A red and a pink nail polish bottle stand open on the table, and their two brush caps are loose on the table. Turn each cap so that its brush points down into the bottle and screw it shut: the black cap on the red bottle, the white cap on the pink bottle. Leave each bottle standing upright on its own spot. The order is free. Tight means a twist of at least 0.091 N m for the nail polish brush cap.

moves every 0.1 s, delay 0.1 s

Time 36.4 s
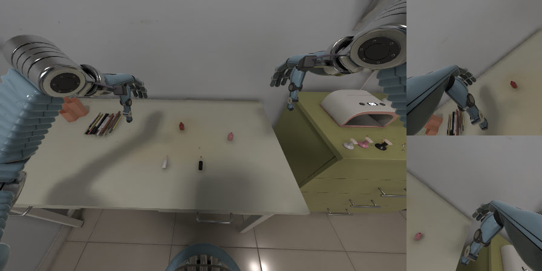C548 R563556345500600500504500600108t516523626i525655627m507655627r489656622l472656603e612553271 L444568348500600500496500400108t516477626i525345627m506345627r489344622l472344603e393567274

hold
R500496499 L500496499
R500488499e500488498 L500488499e498487498
R500481499e500480495 L500481499501500500500e498477494
R500480498501500500500e499479494 L500481499e499476493
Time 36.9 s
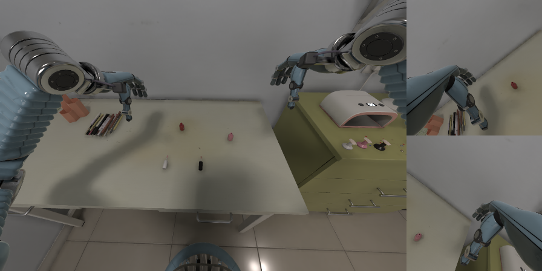C548 R563554347500600500504500600108t516523626i525655627m507655627r489656622l472656603e612552272 L444566349500600501496501400108t516477626i525345627m506345627r489344622l472344603e392565275

R500489500e499487496 L500489500e499484495
R500498502 L500497501499500500500e499492498
R500501501499500500500
hold
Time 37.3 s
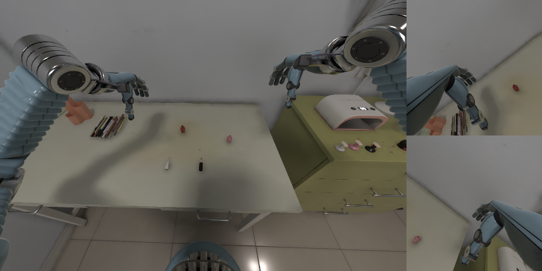C548 R563556349500600500504500600108t516523626i525655627m507655627r489656622l472656603e612553273 L444568351500600500496500400108t516477626i525345627m506345627r489344622l472344603e392565275

hold
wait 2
Li498500500m499510502r500503501
Li496500500m498541499r499527504l501512509
Li493500500m499567480r500571489l505551516
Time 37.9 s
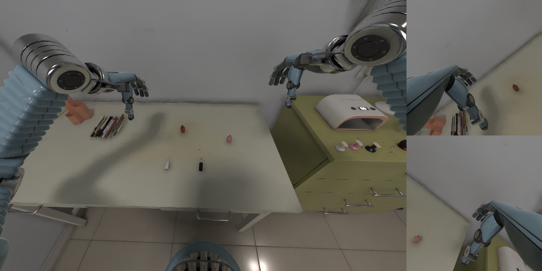C548 R563556349500600500504500600108t516523626i525655627m507655627r489656622l472656603e612552273 L444568351500600500496500400108t516477626i524345627m506351628r489346623l472345603e392565275

Li493500500m501569458r501581463l508585493
L500500500r501558449l506577455
Lr501522464l503541449
Lm501504492r501506483l501508467
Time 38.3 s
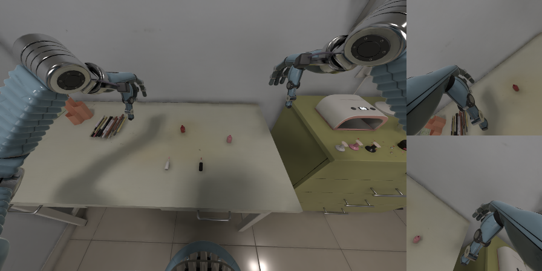C548 R563556349500600500504500600108t516523626i525655627m507655627r489656622l472656603e612552273 L444568351500600500497500400076t516478627i516345627m506428589r489434582l479437585e392565275

Lt500500499m501503493l500500488
Lt500501499r501501498l501499495
Lt500500499r500501499l501500497
Lt500502499r500500499
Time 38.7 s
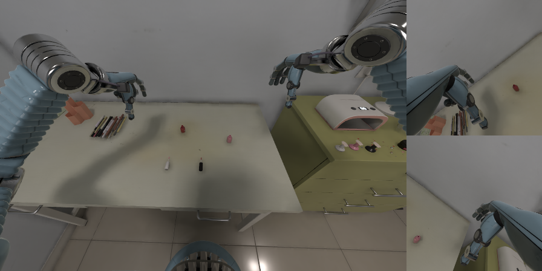C548 R563556349500600500504500600108t516523626i525655627m507655627r489656622l472656603e612552273 L444568351500600500496500400070t516475627i516345627m507431581r490437573l479439564e392565275

Ri498500500m499490502r500497501
Ri495500500m498459499r499473504l501488509
Ri493500500m499433480r500429489l505449516
Ri494500500m501431458r501419463l508415493
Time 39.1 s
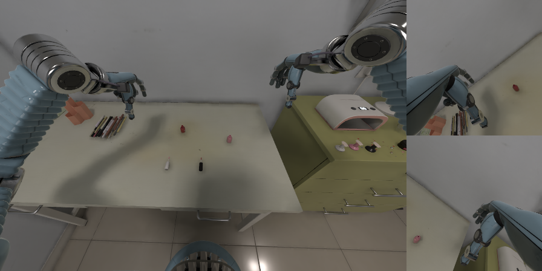C548 R563556349500600500504500600095t516523626i520655627m505612624r488622625l474637615e612552273 L444568351500600500496500400070t517474627i516345627m507431581r490437572l479439563e392565275

Ri496500500r502442448l507422455
Rr502477463l503460447
Rm501496492r501495487l501492466
R500500500m501497493r500499497l501500492
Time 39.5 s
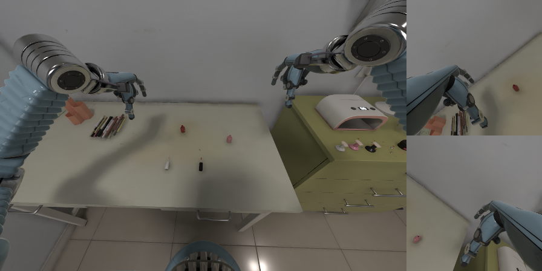C548 R563556349500600500504500600074t516523627i516655627m507571587r490564575l479561567e612552273 L444568351500600500496500400070t517474627i516345627m507431581r490437572l479439563e392565275

Rr500499497l501500497
Rl501500497
R500500500501500501500t500507500i500492500 L501500499501502500500t499495501i500507500
R502502501501501505500t500509502i500488500 L505503496503508503500t499492502i500512500
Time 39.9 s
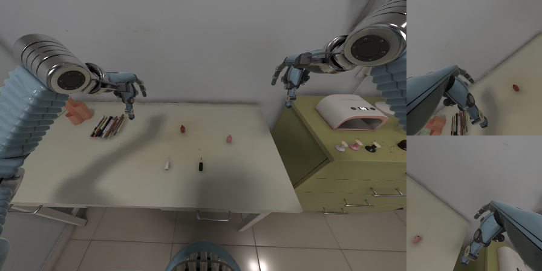C548 R563556349500600500504500600070t516524627i516653627m507569581r490563573l480561563e612553272 L444568351500600500495500400068t516474627i516347627m507431581r490437572l479439563e392565275

R503505502502501509500t500511501i500488500r500500499 L510507493505513505500t500489500i500512500
R505508504502501510500t500511500i500488500 L516510491506516505500t500486500i500512500
R506510505502502510500t500512500i500488500 L520512489506517505500i500512500
R507512507503502510500t500508500i500488500 L523515488506516506500t500495500i500512500
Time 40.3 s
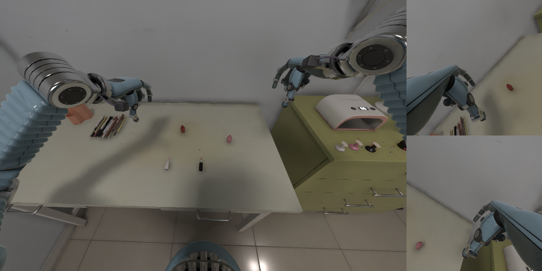C548 R565559351486599503506498600048t516538629i516636627m507569581r491563572l480561562e613559268 L450572347493599509473507404046t516460629i516364627m507431581r490437572l479439563e390568269

R507514508503502510500i500488500 L526517486506516506500t500497498i500512500
R508514508502502510500t500504498i500488500 L527518485506517505500t500496498i500512500
R507514508502502510500t500507500i500495500 L526518486506517505500t500492500i500512500
R507514508503502510500t500512500i500495500 L526517486506516505500t500488500i500505500
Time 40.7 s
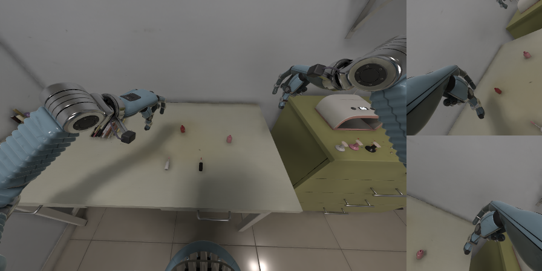C548 R567565354471595507509496600035t516544628i516622627m507569581r491563572l480561562e612567262 L461580342488597521449512415034t516455628i516379627m507431581r490437572l479439563e390573264

R507514508503502510500t500512500i500496500 L527518486506516505500t500488500i500505500
R507515508503501510500t500512499 L526518485506517505500t500488499i500504500
R506515507503501510500t499501500i500496500m500499499r500500498 L525518485506517505500t499499500i500501500
R506514507502502511500t499500500i500497500m500499496r500500496l500500497 L525518486506516505500t499499500i500504500m500501498r500500497l501500498
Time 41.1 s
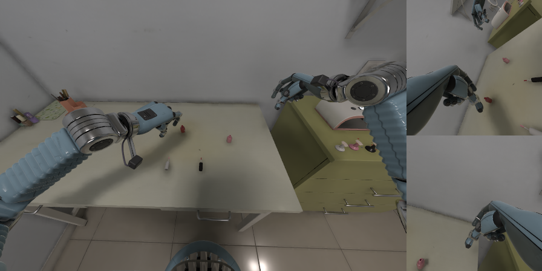C548 R569571358457589511512493599021t517557628i516618627m507570582r491563572l480561562e610576257 L472587336487593534429515431019t517443628i516384627m507430582r490437572l479439563e390577261

R505515507502502511500t499501500i500499500m500499500r500500499l501500500 L526518486506516505500t499495499i500501500m500501500r500500499l501500500
R505516508502502510500t499505500i500499500m500499497r500500498l501500499 L525518486506517506500t499495499
R505516507503502510500t499501500i500501500m500500501r500500502l501500502 L524519485506517506500t499495499r500500501
R504516507503502510500t499503499i500502500 L524519485506517505500t499500500i500501500
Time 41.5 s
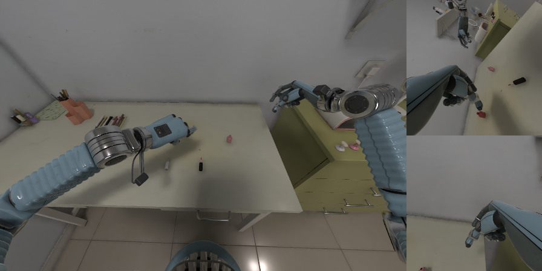C548 R571578362443581515515492599019t517557628i516616627m507569581r491563570l480561561e607583254 L484595331488588546413513452015t517439627i516385627m507430582r491437571l479439563e392579260

R503516506502502510500 L524519485505517505500t499499500i501503500m500501497r500500498l501500498
R502516506502502510500t499503500 L523520486505516505500t499498500i500499500m500501500r500500501l501500500
R501516505503502510500 L522521486506516505500i500499500r500500501
R500514503503502510500t499500500 L520521485506517506500
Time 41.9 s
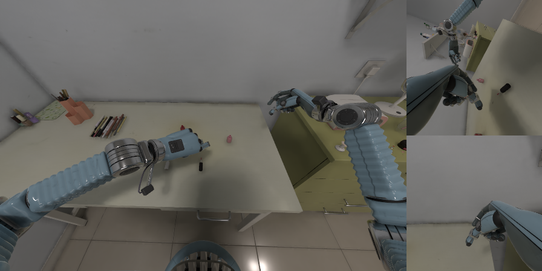C548 R571584365432571520519491598018t517559628i516618627m507570582r491563572l480561562e602590251 L494604325494583556403508476014t517439627i516386627m507430581r491437572l479439562e393581262

R499511502502502509500 L518521486506517506500
R498508501501501506500 L514519488505516505500
R499504501 L509516490505515505500
R499502500 L504512493503509503500
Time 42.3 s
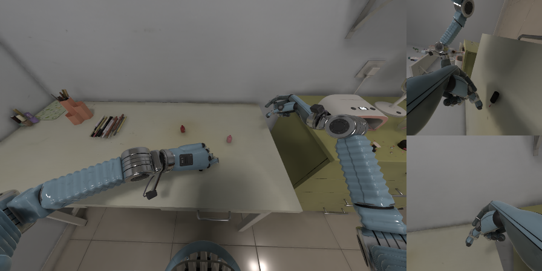C548 R571588365426564522521491597019t517559628i516618627m507570582r491563572l480561562e599593249 L501612320501577564400501501014t517438627i516386627m507430581r491437572l480439563e394578266

L501508495
hold
L500501499
R500499500
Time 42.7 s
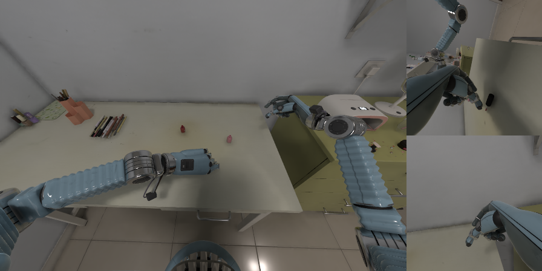C548 R571588365426564522521491597019t517559628i516618627m507570582r491563572l480561562e599594249 L501614318502577564400500503014t517438627i516386627m507430581r491437572l480439563e394578265

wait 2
L500501500
L497506500
L494513500
L493516500
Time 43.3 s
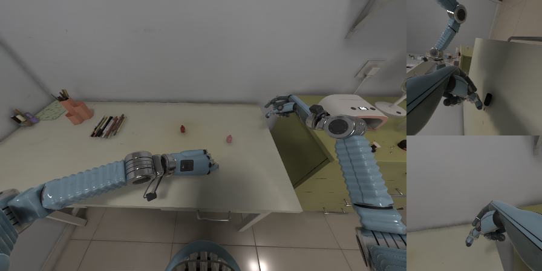C548 R571588365426564522521491597019t517559628i516618627m507570582r491563572l480561562e599593250 L500617318502577564400500503014t517438627i516386627m507430581r491437572l480439563e393578264

L495516500
L498512500
L499507500
L500503500
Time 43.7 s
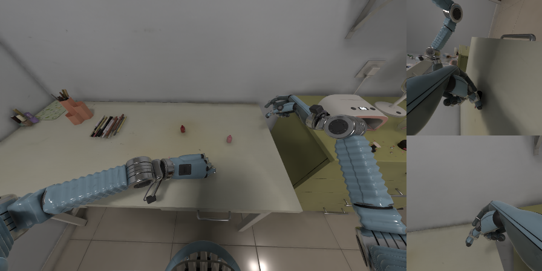C548 R571588365426564522521491597019t517559628i516618627m507570582r491563572l480561562e599593250 L499622319502577564400500503014t517438627i516386627m507430581r491437572l480439563e393579262

hold
hold
Li500503500m500501499r500500499
Lt499496500i501506500m500501496r500500496l501500496
hold
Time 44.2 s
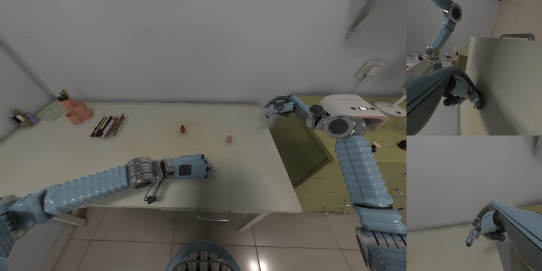C548 R571588365426564522521491597019t517559628i516618627m507570582r491563572l480561562e599593250 L499623319502577564400500503012t517438627i516388627m507430581r491437571l480439562e393579262

Lt499494499i500506499m501501496r500500496
Lt499490498i500511498m501501496r499500496l501500497
Lt499489498i501511498m501501496r499500496l501500497
Lt499489498i501511499m500501496r499500496l500500497
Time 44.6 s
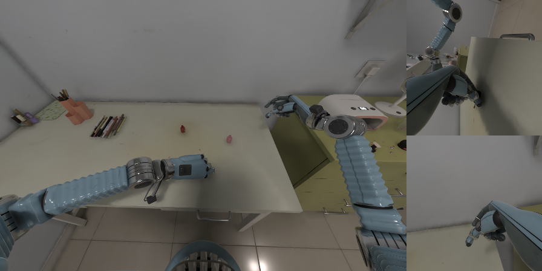C548 R571588365426564522521491597019t517559628i516618627m507570582r491563572l480561562e599593250 L499623319502577564400500503000t518428626i517398626m507431579r491438565l479439557e393579262

Lt498501502i499499502m500500503r500499506l501500506
Lt498500500i500502500m500500502r500499506l501501505
Lt498497499i501508498m501500497r500499501l501500501
Lt498494498i502513497m501501496r500500496l501500496
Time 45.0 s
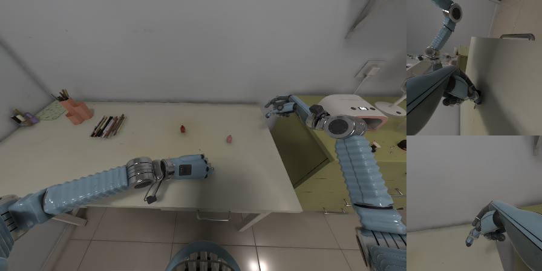C548 R571588365426564522521491597019t517559628i516618627m507570582r491563572l480561562e599593250 L499622319502577564400500503000t518426627i517399627m507433581r491437570l479439561e393579262

Lt498496498i501509498m501501496
Lt499492498i502512498m501501496r499500496l501500497
Lt499489495i502513497r499500496l500500497
Lm501501496l500500497
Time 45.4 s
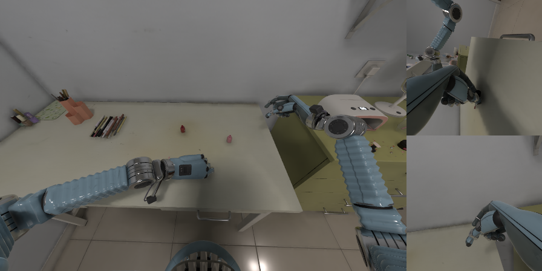C548 R571588365426564522521491597019t517559628i516618627m507570582r491563572l480561562e599593250 L499622319502577564400500503000t518427627i517401627m507433580r491438564l479439556e393579262

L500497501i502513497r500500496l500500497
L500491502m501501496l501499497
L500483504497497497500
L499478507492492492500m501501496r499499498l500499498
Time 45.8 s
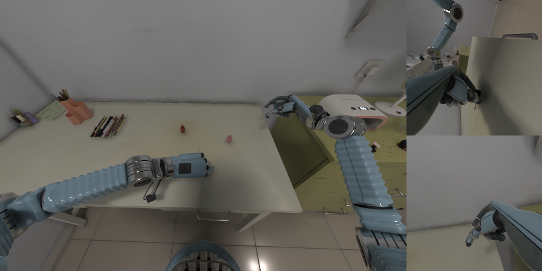C548 R571588365426564522521491597019t517559628i516618627m507570582r491563572l480561562e599593250 L499619319502578563400502501000t518426626i517401627m507434579r491438560l479438552e392578263

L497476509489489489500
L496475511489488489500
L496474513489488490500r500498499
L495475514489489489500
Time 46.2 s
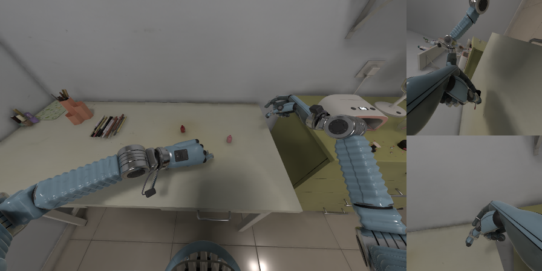C548 R571588365426564522521491597019t517559628i516618627m507570582r491563572l480561562e599593250 L498608324506587549403516483000t519421624i519408625m507434579r490437559l478437551e392578263

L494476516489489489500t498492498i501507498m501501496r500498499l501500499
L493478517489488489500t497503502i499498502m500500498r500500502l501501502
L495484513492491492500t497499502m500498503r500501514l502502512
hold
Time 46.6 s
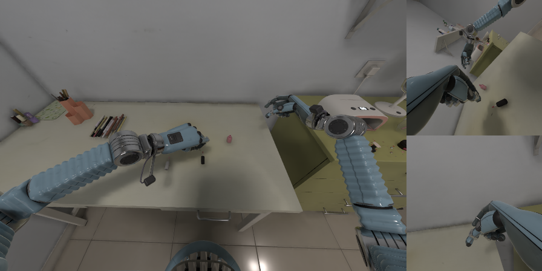C548 R571588365426564522521491597019t517559628i516618627m507570582r491563572l480561562e599593250 L496599330513592536410526465000t519423627i518406627m506432579r491437562l479439555e392577263

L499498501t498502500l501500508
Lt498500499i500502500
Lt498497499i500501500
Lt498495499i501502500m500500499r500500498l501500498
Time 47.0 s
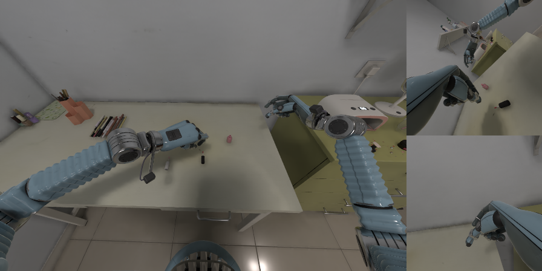C548 R571588365426564522521491597019t517559628i516618627m507570582r491563572l480561562e599593250 L495599330513592536411526464000t519423626i518405627m507432580r491437572l479439563e392577263

Lm500500498r500500497
R501497499 L503503499504504504500t498499500i501498500m499501498l501500498
R503493499 L507507499509509509500t498505500i499488500m499501500r499500500l501500500
R504491499 L512511499511511511500t498514500i499481500m499501501r500500502l500500502
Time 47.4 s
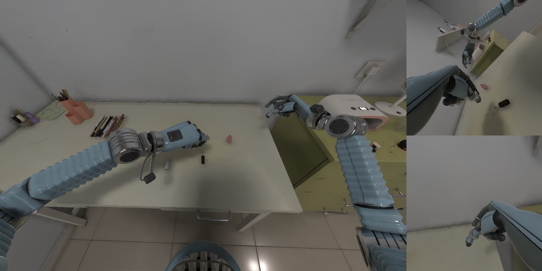C548 R571586365426564522521491597019t517559628i516618627m507570582r491563572l480561562e599593250 L497600330509590542407523472000t517424627i519402628m506430579r491437570l480439561e392576266

R503492499 L514514499511511511500t499509500i499484500
R500498499 L514518497511511511500t499508499m500501502
R497505500 L513521494512511511500i499497500m501501501
R496508501 L509521492512510511500
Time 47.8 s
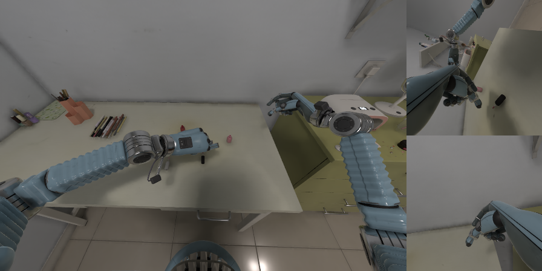C548 R571586365426564522521491597019t517559628i516618627m507570582r491563572l480561562e600593250 L502608329503583556401510491012t516437627i518386628m505431581r491437572l479439563e396577271

R497506501 L505517492511510510500
L501512493507507507500
L500508496
L500504498
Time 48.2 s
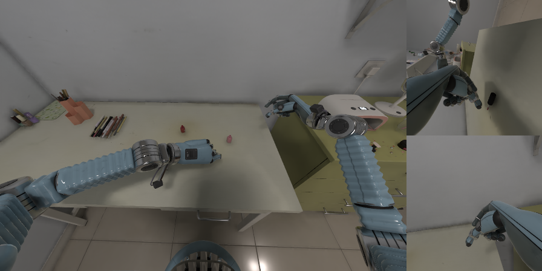C548 R571587365426564522521491597019t517559628i516618627m507570582r491563572l480561562e599593250 L503613327500576565400500501012t516437627i517385628m506431581r491437572l479439563e397578271

L500501499
hold
Li499500500
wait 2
L497507500
L494514500
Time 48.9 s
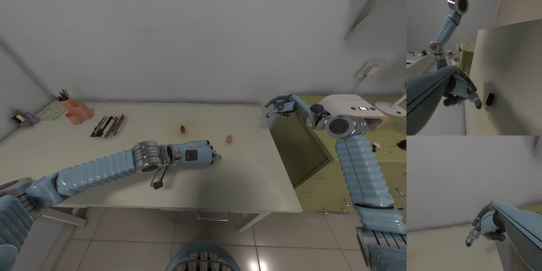C548 R571587365426564522521491597019t517559628i516618627m507570582r491563572l480561562e599593250 L503614327500576565400500501012t516436627i516385628m506431581r491437572l479439563e397578271

L493517499
L495516499
L498512500
L500507500
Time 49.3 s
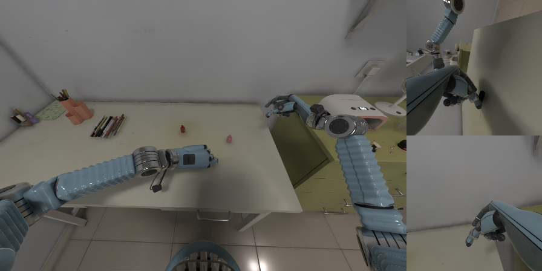C548 R571587365426564522521491597019t517559628i516618627m507570582r491563572l480561562e599593250 L501621327500576564400500501012t516436627i516385628m506431581r491437572l479439563e396579268

hold
L500501499
hold
hold
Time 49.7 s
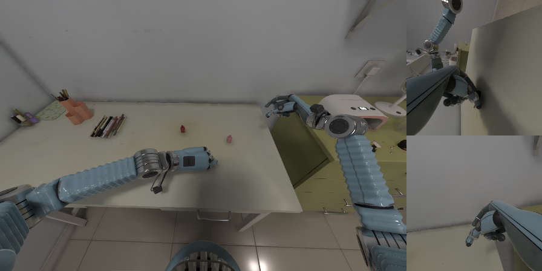C548 R571587365426564522521491597019t517559628i516618627m507570582r491563572l480561562e599593250 L501623327500576564400500501012t516436627i516385628m506431581r491437572l479439563e396580268

Lt500495500i500505500
hold
Li500505500
Lt499496502i500505500
Lt499493499i500505499
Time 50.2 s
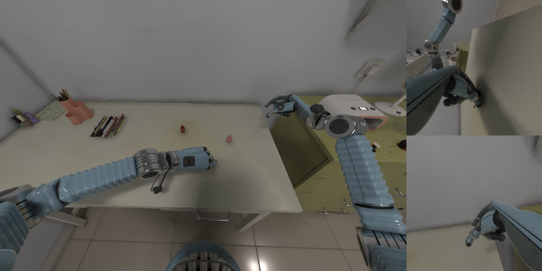C548 R571587365426564522521491597019t517559628i516618627m507570582r491563572l480561562e599593250 L501623327500576564400500501005t517433627i516390628m506431581r491437572l479439563e396580268

Li500505500
Lt499493498i500505500
Lt499498499
Li500505500
